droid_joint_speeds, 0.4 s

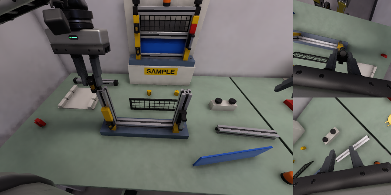R joints 108 71 -97 107 -96 79 56, 487 -341 243, 41 0 -91, -30 -95 -13, 37. L joints 108 59 -82 117 -59 109 -102, 319 226 295, -20 -4 -98, -21 98 0, 25. Torso joints 402. Base. Head 15 45. Camera 119 21 478, 68 18 -71, 26 -97 0

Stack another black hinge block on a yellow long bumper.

[0.00, 0.00, 0.00, 0.00, 0.00, 0.00, 0.00, 0.66, -0.09, 0.03, -0.02, 0.01, -0.03, -0.05, -0.08, 1.00, 0.000, 0.000, 0.000, 0.000, 0.00, 0.00]
